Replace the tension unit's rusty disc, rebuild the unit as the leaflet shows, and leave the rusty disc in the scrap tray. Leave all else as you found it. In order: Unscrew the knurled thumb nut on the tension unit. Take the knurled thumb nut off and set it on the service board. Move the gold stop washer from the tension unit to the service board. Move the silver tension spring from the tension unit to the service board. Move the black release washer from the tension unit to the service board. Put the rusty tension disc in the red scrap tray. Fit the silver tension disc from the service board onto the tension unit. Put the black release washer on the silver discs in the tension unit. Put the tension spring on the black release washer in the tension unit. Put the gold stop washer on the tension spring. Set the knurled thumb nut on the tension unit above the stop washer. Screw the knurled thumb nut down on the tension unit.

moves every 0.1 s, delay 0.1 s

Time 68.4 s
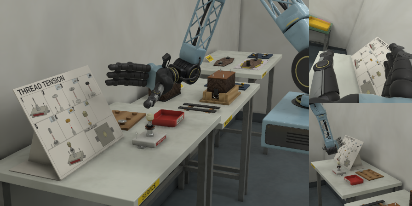C515 R480584606429507429433462564152t500408676i530590678m500590678r470590678e573472648

hold
Ri500503499r500503499
Ri500513494r500513494
Ri500520490r500520490
Ri500528482r500528482
Ri500522485r500522485
Ri500515489r500515489
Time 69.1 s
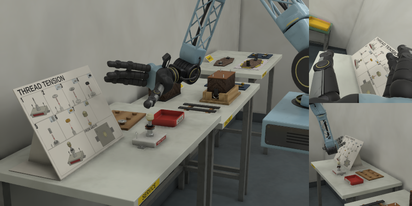C515 R480584606429507429433462563152t500407676i530617663m500590678r470617663e573472648

Ri500507494r500507494
hold
Ri500501499r500501499
R501500501500500499500t500504500m500497500
R502499502499500498500t500507500m500493500
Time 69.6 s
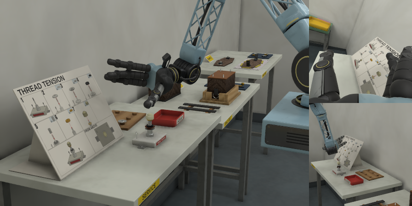C515 R481584606430508429432463563152t500408676i530622660m500590678r470622660e573472648

R504498504499500495500t500510500m500490500
R505497506498501492500t500511500m500490500
R507497508497502489500t500510499m500490499
R508497509496502486500t500508499m500489499
R510496511496502483500t500506499m500489499
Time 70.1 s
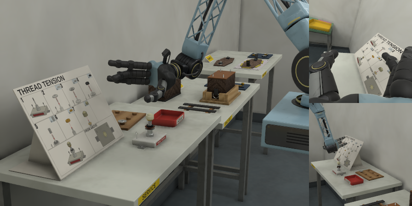C515 R483583610430515430429476566126t500423676i530623659m500573678r470623659e577467644

R511496513495503479500t500506500m500490500
R512497514494505476500t500507500m500490500
R512497515494507473500t500508500m500489500
R512498515494509472500t500508500m500488500
R511498514494510472500t500509500m500488500
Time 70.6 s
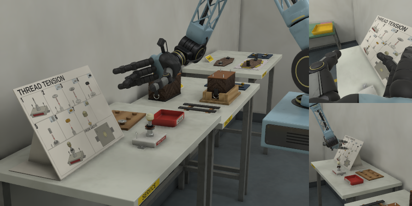C515 R489583617434538434434514574101t500432676i530623659m500557678r470623659e584456631

R510500514495512472500t500509500m500488498
R509500514495513472500t500509500m500488493
R510501513496514473500t500509500m500488488
R509502513496515474500t500509500m500489485
R508502513497516474500t500509500m500490489
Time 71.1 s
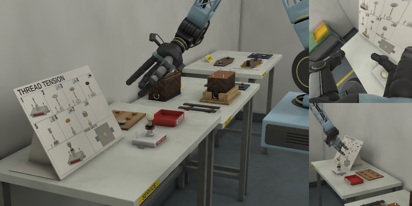C515 R495584624444562444467545583070t500444676i530623659m500537666r470623659e588449618

R507503513498517474500t500510497m500497494
R507504512498519475500t500511491m500497498
R506505512499520476500t500511486m500497499
R505506513500521477500t500511485
R505507513501521478500t500510489
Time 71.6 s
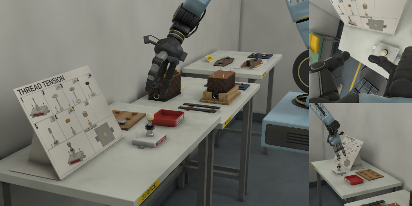C515 R498586631457579457512552584049t500459666i530623659m500531660r470623659e588446610

R504508512502522479500t500506498
R503509512502522480500t500498505i500500499m500494499r500500499
R501511511503523481500t500496501i500502498m500499500r500502498
R500513511504524481500t500500497
R499514511506525482500t500503496
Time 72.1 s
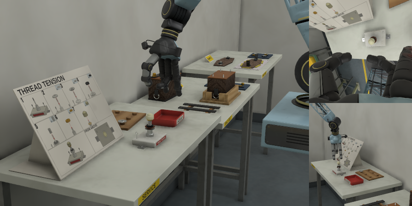C515 R500592638476594475564535569041t500464660i530621661m500528660r470621661e582447603

R498515510507525483500t500504498
R496516509507524485500
R494516508507522487500t500503500i500504496r500504496
R494516507507519490500
R494514505506516492500
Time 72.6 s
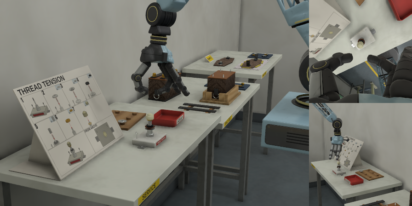C515 R498599643493599493591510539037t500468658i530622660m500529660r470622660e569451596

R495512503505512494500i500505496r500505496
R494509503504509495500
R496507502503507497500i500503497r500503497
R497504501502505498500
R499502501
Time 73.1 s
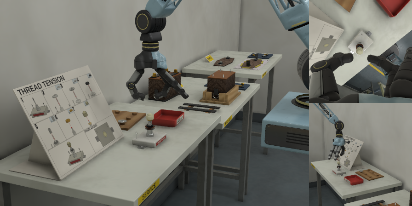C515 R496604645500600499597501524037t500469658i530625657m500529660r470625657e561454592

hold
hold
hold
R501503497
R501506495501499500500
R501512492
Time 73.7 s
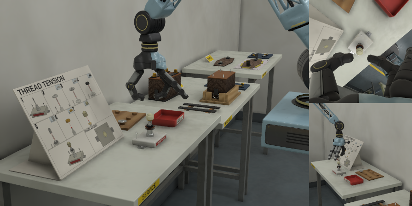C515 R496605644500600500597500524037t500469658i530625657m500529660r470625657e560455591

R501516491500498500500
R501521493
R501523496
R500522498
R500518499
